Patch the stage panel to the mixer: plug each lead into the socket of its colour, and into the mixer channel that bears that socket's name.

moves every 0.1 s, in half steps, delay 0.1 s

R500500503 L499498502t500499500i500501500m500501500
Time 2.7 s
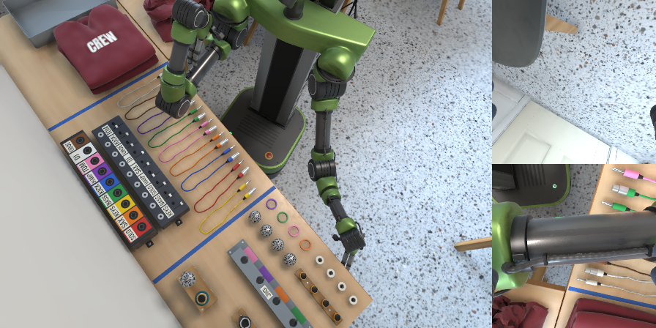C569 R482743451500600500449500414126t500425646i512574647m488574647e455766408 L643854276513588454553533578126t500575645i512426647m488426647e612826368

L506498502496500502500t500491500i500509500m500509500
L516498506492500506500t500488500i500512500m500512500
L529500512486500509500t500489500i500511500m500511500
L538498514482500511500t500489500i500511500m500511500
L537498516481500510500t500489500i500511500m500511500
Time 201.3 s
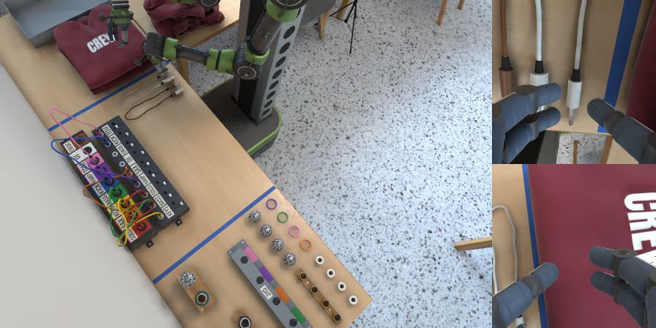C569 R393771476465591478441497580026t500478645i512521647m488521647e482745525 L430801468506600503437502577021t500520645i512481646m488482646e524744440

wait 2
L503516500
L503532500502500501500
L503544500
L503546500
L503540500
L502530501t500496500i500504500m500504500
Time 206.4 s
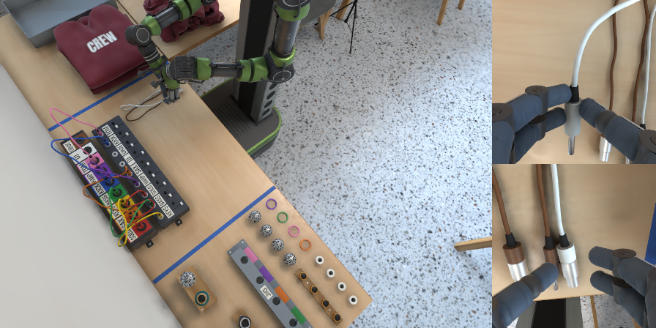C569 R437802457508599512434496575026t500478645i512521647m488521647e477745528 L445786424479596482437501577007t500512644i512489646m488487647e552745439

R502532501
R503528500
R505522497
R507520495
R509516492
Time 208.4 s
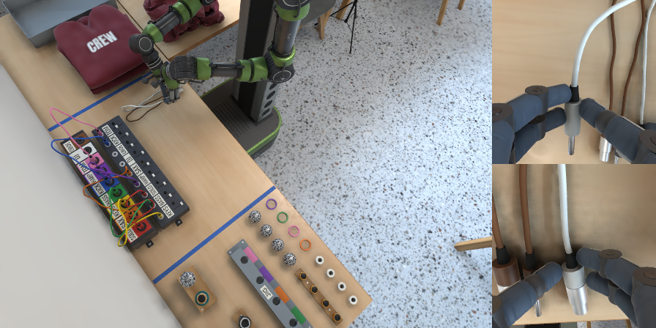C569 R438811455507599512430496572015t500481645i512510647m488517646e477745527 L445786424479596482437501577007t500512644i512489646m488487647e551745439

Rt500515494i500489495m500489496
Rt500520491i500484493m500484494
hold
Ri500484493
hold
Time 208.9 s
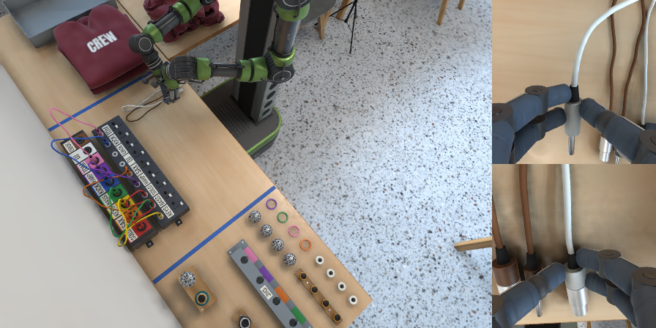C569 R438811455507599512430496572010t500485644i512509646m488515646e477745527 L445786424479596482437501577007t500512644i512489646m488487647e551745439

hold
R503478500 L495494490496500505500
R500456497499500502500 L487490475492500509500
R489438485495500506500 L479484460487500515500
R475434468490500512500 L471478451484500518500
R456440444483500520500 L466472441480500520500
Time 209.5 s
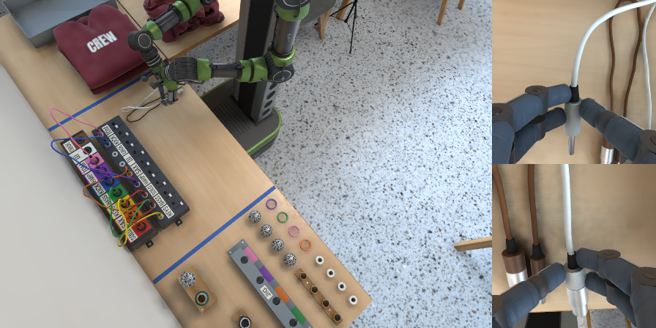C569 R438805455506599511430496572010t500485644i512509646m488515646e477745527 L443785420475594478437501577007t500512644i512489646m488487647e551745439

R442450423476500524500 L461466435478500523500
R436456412472500529500 L460464431476500524500
R433456410471500530500 L461462429476502524500
R434452411470500532500 L463462433476502524500
R434448414470498532500 L464462434476502527500
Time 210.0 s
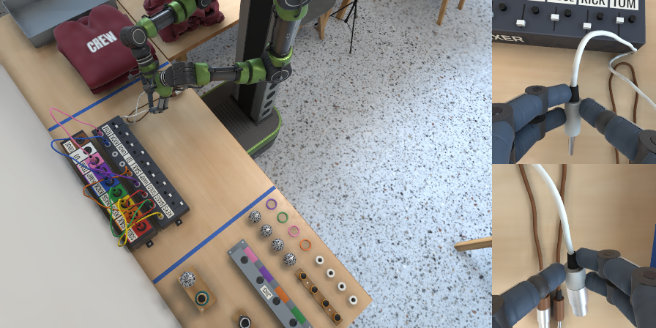C569 R424794439488599495431495572010t500485644i512509646m488515646e472746522 L434778406459584465437502577007t500512644i512489646m488487647e548745439

R436446415470500532500 L466462436476500527500
R436446415471500530500 L467462437475500526500
R436444415471500530500 L469464438476500524500
R436444415470500532500 L469464438476500524500
R439442415467500532500 L470466440476500524500
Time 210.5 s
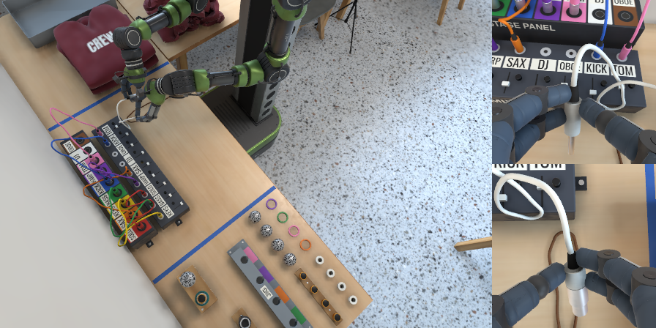C569 R409783420465590475432494573010t500485644i512509646m488515646e467745515 L425770392444568452437503578007t500512644i512489646m488487647e546745438

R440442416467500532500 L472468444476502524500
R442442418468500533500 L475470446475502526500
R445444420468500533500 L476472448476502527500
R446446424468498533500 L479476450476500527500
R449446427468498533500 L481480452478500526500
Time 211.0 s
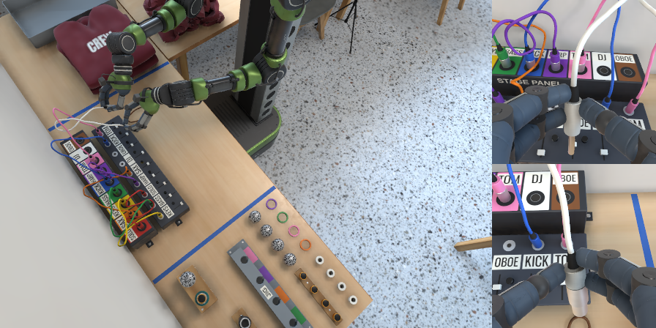C569 R394770401444571457434494575010t500485644i512509646m488515646e462744508 L417763379432546443437504578007t500512644i512489646m488487647e543745437

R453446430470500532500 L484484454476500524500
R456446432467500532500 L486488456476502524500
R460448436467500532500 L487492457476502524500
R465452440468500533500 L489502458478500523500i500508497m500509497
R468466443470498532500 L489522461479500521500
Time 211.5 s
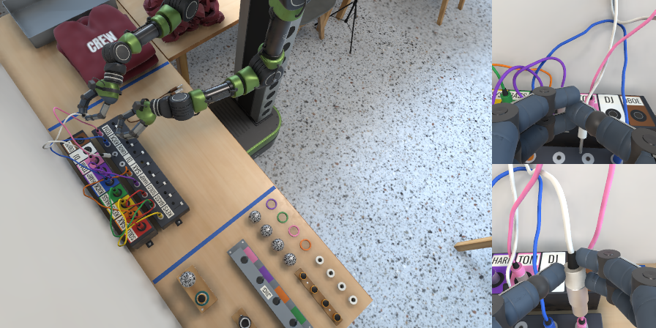C569 R382758385430543443435494576010t500485644i512509646m488515646e458742501 L413759368425523438438504578000t500502640i512496643m488497643e539745435

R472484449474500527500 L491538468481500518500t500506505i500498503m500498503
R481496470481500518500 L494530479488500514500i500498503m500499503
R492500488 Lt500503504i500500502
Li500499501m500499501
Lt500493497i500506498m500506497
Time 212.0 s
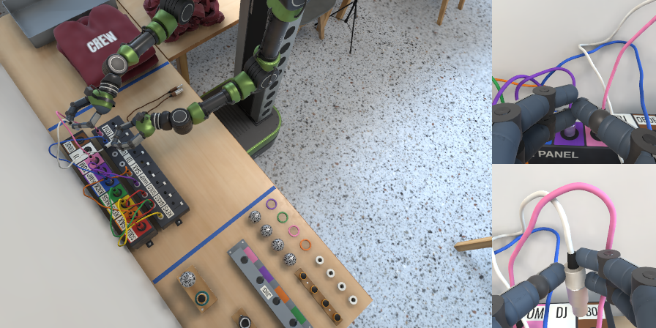C569 R376754376424520438436495576010t500485644i512509646m488515646e455740496 L410764362423506437437505577000t500507645i512495646m488495647e535745432

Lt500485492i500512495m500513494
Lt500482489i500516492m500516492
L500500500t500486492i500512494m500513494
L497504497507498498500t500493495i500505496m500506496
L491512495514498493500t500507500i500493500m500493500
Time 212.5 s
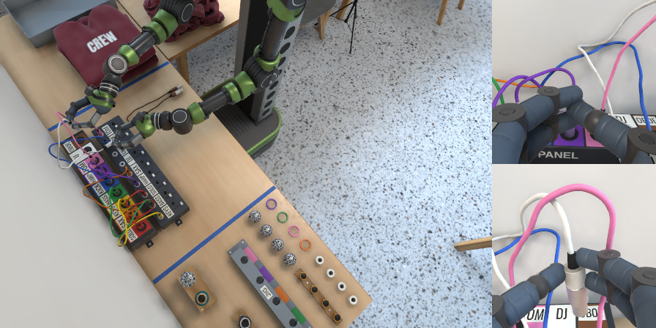C569 R376754376424520438436495576010t500485644i512509646m488515646e455740496 L411764362423506437437505577000t500503643i512498645m488499645e535745432

L484520491523496491500t500517502i500484501m500483501
L479528487530496487500t500517503i500483502m500483502
L476532487534494485500i500488502
L477532490537494485500t500505501
L478532494539494483500
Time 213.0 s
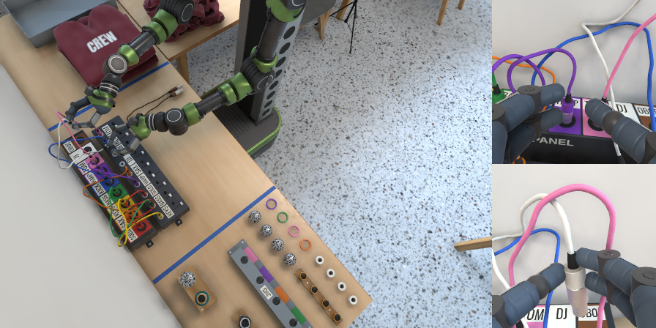C569 R376754376424520438436495576010t500485644i512509646m488515646e455740496 L407769360426523437435497576020t500519645i512482646m488483647e531744429

L479530497539494483500t500500501
L480530501539496483500
L480530504539494483500t500499500
L483528507539494483500
L484526510539494483500
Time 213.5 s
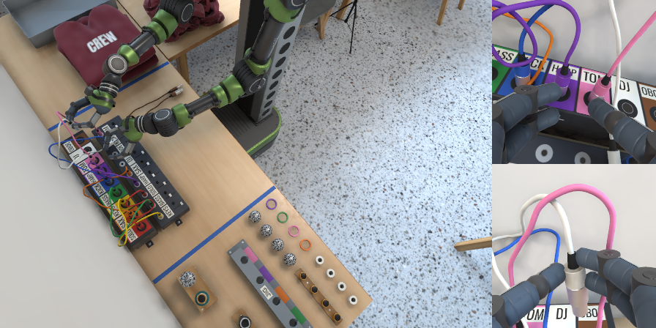C569 R376754376424520438436495576010t500485644i512509646m488515646e455740496 L402777359433549445431485570023t500520646i512481647m488481647e524743425

L485522514540494484500
L486520517540494484500
L486518519539496483500
L484516521539496483500
L487514524539494483500
